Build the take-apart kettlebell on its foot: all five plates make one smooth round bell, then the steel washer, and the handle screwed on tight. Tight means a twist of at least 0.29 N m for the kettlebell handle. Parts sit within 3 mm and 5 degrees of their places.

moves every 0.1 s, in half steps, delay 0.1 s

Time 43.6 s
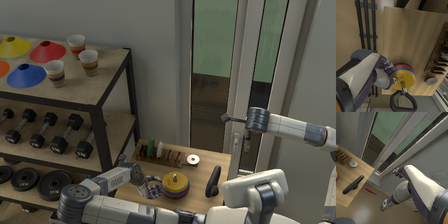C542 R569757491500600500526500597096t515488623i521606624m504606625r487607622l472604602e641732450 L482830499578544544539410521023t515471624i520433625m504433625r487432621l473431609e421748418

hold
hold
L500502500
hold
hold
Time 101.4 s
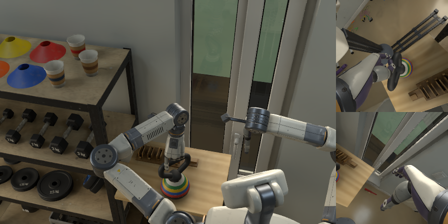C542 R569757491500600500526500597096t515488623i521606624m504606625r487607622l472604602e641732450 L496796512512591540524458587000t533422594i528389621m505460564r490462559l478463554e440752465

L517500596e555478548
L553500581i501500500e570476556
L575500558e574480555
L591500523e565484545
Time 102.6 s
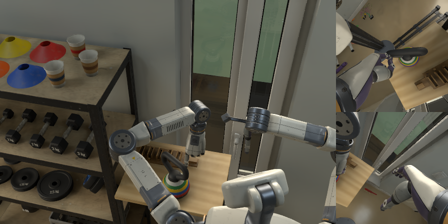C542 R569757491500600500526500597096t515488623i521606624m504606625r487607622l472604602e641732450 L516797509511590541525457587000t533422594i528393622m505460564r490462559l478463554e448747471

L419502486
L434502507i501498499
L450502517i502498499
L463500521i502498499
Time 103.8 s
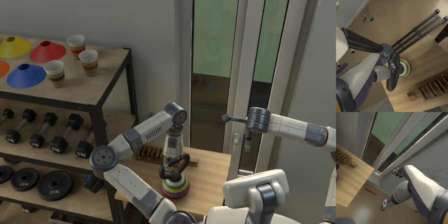C542 R570757491500600500526500597096t515488623i521606624m504606625r487607622l472604602e641732450 L498797510512591540523458588000t533422594i522386619m505460564r490462559l478463554e439753463

Li512507502
Li512507502
L498492499i512508502
L507478489
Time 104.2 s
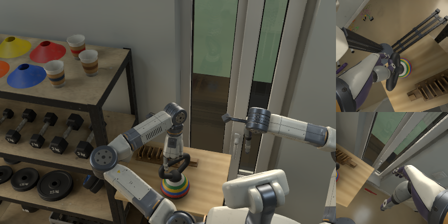C542 R570757491500600500526500597096t515488623i521606624m504606625r487607622l472604602e641732450 L498797510512591540523458588000t533422594i525387620m505460564r490462559l478463554e439753463

L514456481i511509502e508474500
L517432476i509509502
L523414469i503505502
L526404459i497497500
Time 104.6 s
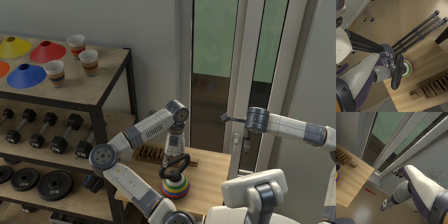C542 R569757491500600500526500597096t515488623i521606624m504606625r487607622l472604602e641732450 L500787506511591541524458587000t533422594i537396622m505460564r490462559l478463554e440747463

L526408451i492494499e514460495
L521428452e510464492
L514454462i495497499e506476493
L507480481e503488497
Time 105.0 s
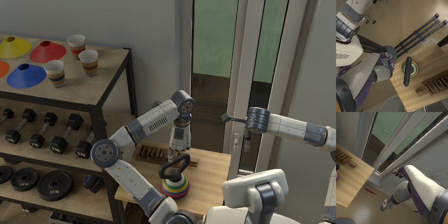C542 R569757491500600500526500597096t515488623i521606624m504606625r487607622l472604602e641732450 L505771496511591541525458587000t533422594i530391621m505460564r490462559l478463554e442741462

hold
hold
L500500500
hold
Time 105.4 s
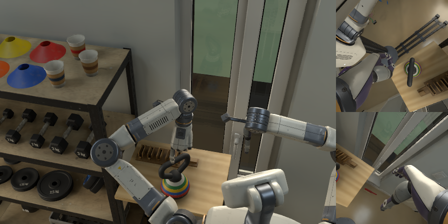C542 R569757491500600500526500597096t515488623i521606624m504606625r487607622l472604602e641732450 L505770495511591541525458587000t533422594i529390621m505460564r490462559l478463554e443740462

Lt500507508i499501501m500501504r500500501
Lt497528524i496502502m500499523r500504511l501502504
Lt491558532i494503503m499474553r499493543l501502527
Lt487572522i494504502m499441555r497453562l498479550
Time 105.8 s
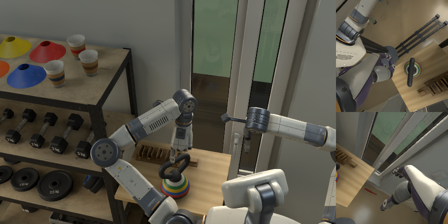C542 R569757491500600500526500597096t515488623i521606624m504606625r487607622l472604602e641732450 L505769495511591541525458587000t532436610i526391622m505462578r490465565l479464557e443740462

Lt485565506m499442537r499435550l491442546
Lt490540497m500461511r499438520l493431521
Lt494519496m500480500l497456500
Lr499486498l500481493
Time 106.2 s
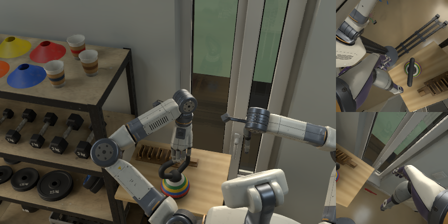C542 R569757491500600500526500597096t515488623i521606624m504606625r487607622l472604602e641732450 L505770495511591541525458587095t516509624i521395624m504402626r488402623l472406607e443740462

Ll500493497
Lt500501500l500497499
Ll500498499
hold
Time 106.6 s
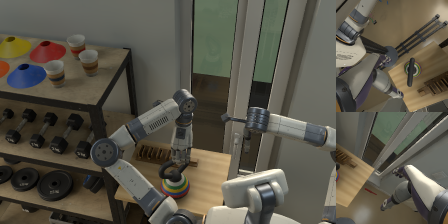C542 R569757491500600500526500597096t515488623i521606624m504606625r487607622l472604602e641732450 L505770495511591541525458587096t515512623i521395624m504394625r488393622l472397603e443740462

hold
hold
hold
hold
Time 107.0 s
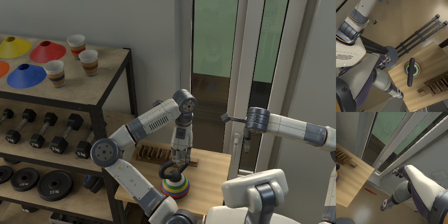C542 R569757491500600500526500597096t515488623i521606624m504606625r487607622l472604602e641732450 L505770495511591541525458587096t515512623i521395624m504394625r488393622l472395602e443740462

hold
hold
hold
hold
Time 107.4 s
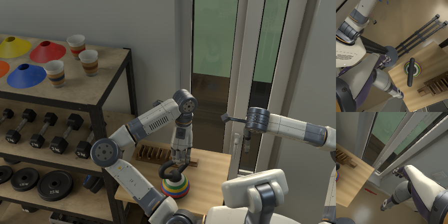C542 R569757491500600500526500597096t515488623i521606624m504606625r487607622l472604602e641732450 L505770495511591541525458587096t515512623i521395624m504394625r488393622l472395602e443740462

done
